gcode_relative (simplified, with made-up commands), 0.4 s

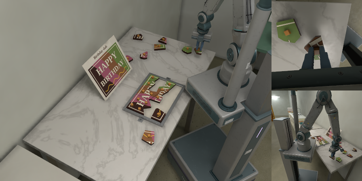R 390 -27 75, 0 0 -100, -75 -66 0, 12. Base. Camera -635 915 1124, 61 -30 -73, -44 -90 0

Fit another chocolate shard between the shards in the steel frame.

G91 G1 X-24.7 Y81.0 Z3.1 A-0.3 B-0.2 C29.8 S11.2
